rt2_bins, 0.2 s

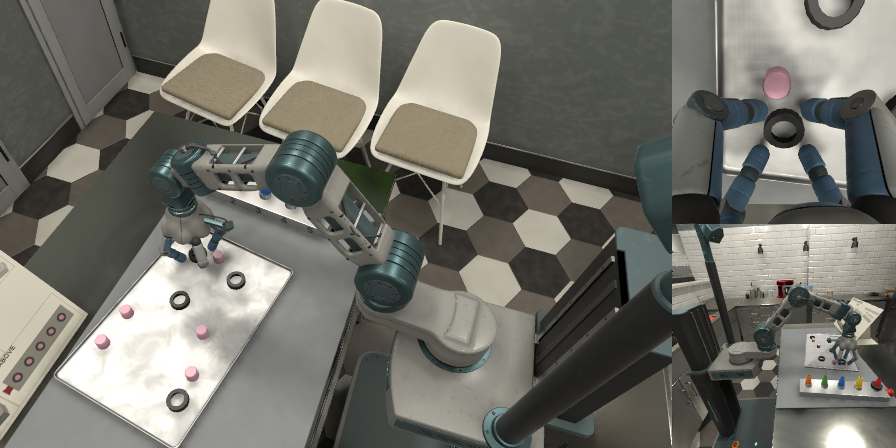R 666 -42 36, 0 0 -100, 72 70 0, 51, tips 0 -34 157, 36 0 158, 0 35 158, -35 0 157. Base. Camera 228 496 993, 13 -59 -79, -96 -28 5

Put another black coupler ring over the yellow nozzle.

0 128 128 126 128 128 128 189 128 130 128 126 128 128 128 126 128 129 128 128 128 128 128
